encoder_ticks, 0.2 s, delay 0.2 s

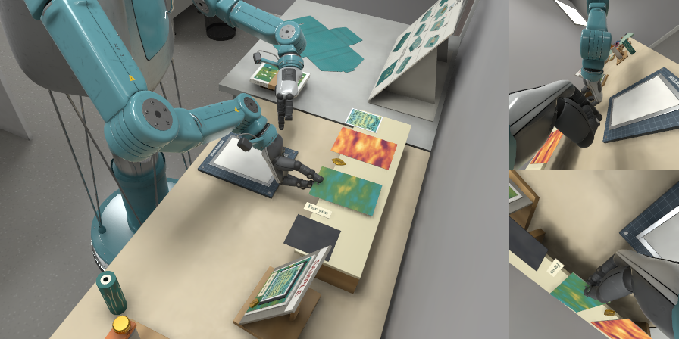R joints 48 39 -88 94 -6 -70 -76, 534 -280 75, 94 -34 -1, -1 0 -100, 0, tips 15 39 125, 23 51 126, 6 52 125. L joints 36 1 -42 66 75 -55 -68, 449 -105 79, 3 -41 -91, -7 91 -41, 0, tips 21 -44 80, 17 -48 125, 6 -43 74. Torso joints 388. Base. Camera 441 -908 764, -5 68 -73, 99 10 3
2592,2495,1050,3113,1974,1253,1187,0,15,39,125,23,51,126,6,52,125,2453,2063,1574,2798,2906,1425,1279,0,21,-44,80,17,-48,125,6,-43,74,388,0,0,2048

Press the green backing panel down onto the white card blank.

2594,2498,1052,3120,1978,1249,1184,0,16,50,121,24,48,124,6,48,124,2453,2063,1574,2798,2906,1426,1279,0,21,-44,81,17,-48,125,6,-44,74,388,0,0,2048
